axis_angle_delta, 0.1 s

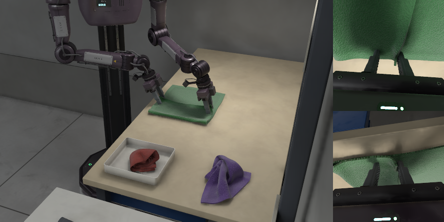R 200 210 825, 19 38 -90, -83 55 6, 37. L 339 420 826, 10 23 -97, -83 55 5, 36. Base. Camera 1854 -94 1737, -85 17 -50, 20 98 0

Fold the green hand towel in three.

right position: 0.0 -0.1 1.7; rotation: -0.16 0.42 -0.89 2.0; gripper: 4.0
left position: 0.3 -0.5 2.0; rotation: 0.39 -0.71 -0.59 3.1; gripper: 3.9
base: 0.0 0.0 0.0
